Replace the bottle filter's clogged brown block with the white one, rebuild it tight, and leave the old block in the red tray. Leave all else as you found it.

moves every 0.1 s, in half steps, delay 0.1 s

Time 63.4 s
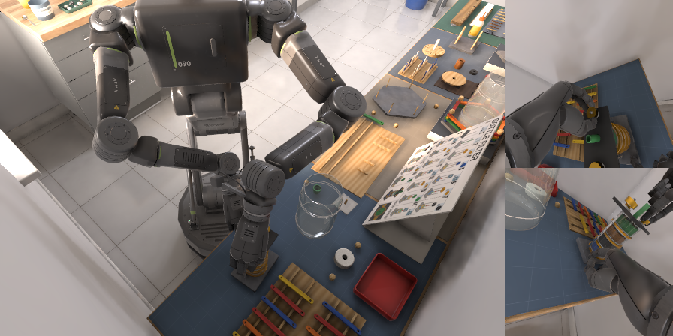C553 R490721358507598481529480407000t532578595i529610620m506540564r490537559l478537554e411640380 L490681320500600500514500599018t514470624i524437625m506438624r491460558l479460553e550637399

L496498499501380498500r499499499l500499499e411510461
L496498499501378498500
L496496499501378498500
Ri500493503 L499496498500380500500t505483495i499507498r500498499l500499499e378492467
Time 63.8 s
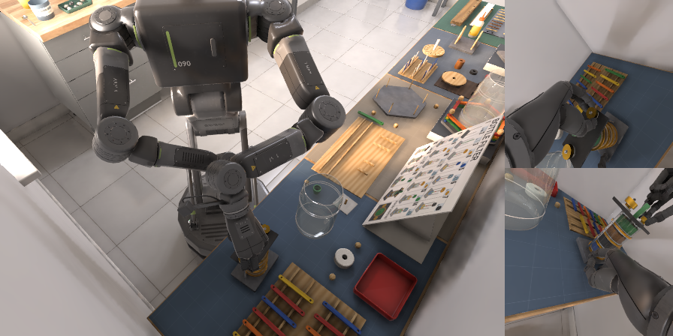C553 R489721358507598481529480407000t532578595i529610621m506540564r490537559l478537554e411640380 L490681320499600499437500578018t513471624i523438625m506438624r490459557l478459552e531639392

L498496499501392498500
L499496502502434499500
Ri499494503 L499498504502472499500
hold
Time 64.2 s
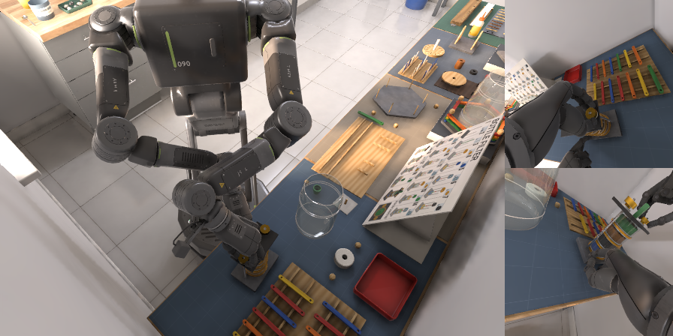C553 R489721358507598481529480407000t532578595i529610621m506540564r490537559l478537554e411640380 L490681320500600499404500529018t514470624i524438625m506437624r490457556l478458551e516637389

hold
Ri499493502 Lt505486496
Ri500492502 L500498500502510501500t502494498i499503499m500503499
L500498500502548501500t499500500i499500500m500499500
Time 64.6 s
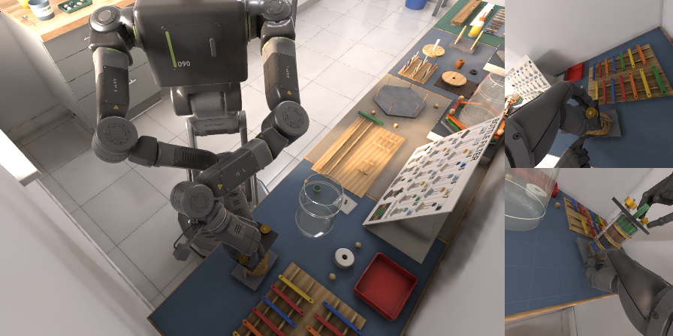C553 R489721358507598481530480407000t532578595i528610622m506540564r490537559l478537554e411640380 L490681320500600499404500529018t515470624i524438625m506437624r490457556l478458551e517637389

Ri500494502 L500498500500588500500t499501500i500499500e593510517
L499498502500614500500t500501500i500498500m500498500
L501500502502618501500t500501500i501498500m500498500e616496532
L501500504502620499500t499502500i500497500m500497500
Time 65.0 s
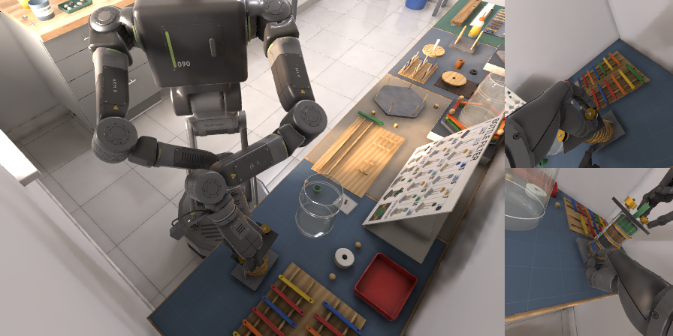C553 R489721358507598481530480407000t532578595i529610622m506540564r490537559l478537554e411640379 L489681320500600499438500578022t514473624i524436625m506435625r490457556l478458551e536638393

L501498502500620500500t499502500
L501498502500620500500m500499500
L501498502499614502500t500501500i500498500r500501502l500501501e562474525
Ri500494502 L499498502499606502500t501501500i500498500m500499500r500502506l501502505
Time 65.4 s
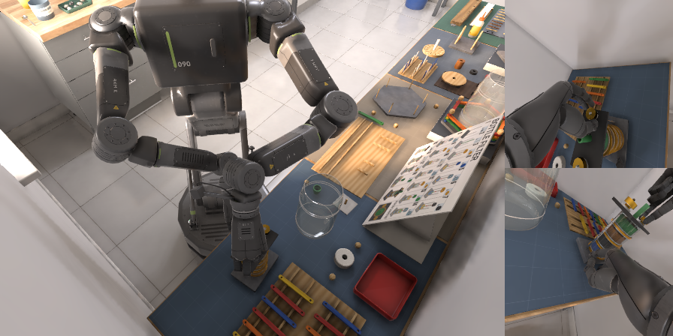C553 R489721358507598481529480407000t532578595i529610622m506540564r490537559l478537554e411640379 L490682320501600500514500599027t513475624i524434625m506432625r490457556l478458551e552636399

L500498500499596502500r500501505l500502504
L499498498502590501500i500499500r500501503l501502504
L501496498502588501500t501500500r500502504l500501504
L498496499500590500500l501501504
